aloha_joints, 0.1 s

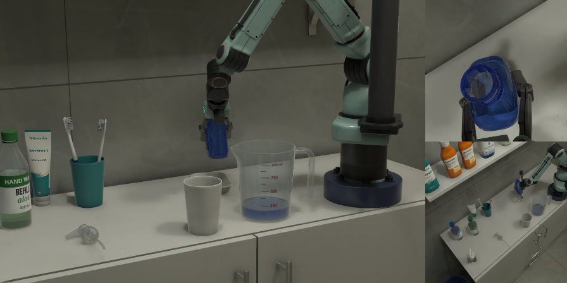R joints -51 37 -18 121 33 30 84, 325 46 133, 23 -60 -77, -90 -42 6, 44. Camera -149 1534 477, 30 -93 -23, -95 -31 -1
[-0.888, 0.638, -0.317, 2.117, 0.568, 0.524, 1.462, 0.48]

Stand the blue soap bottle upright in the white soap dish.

[-0.870, 0.789, -0.310, 2.078, 0.592, 0.412, 1.569, 0.38]
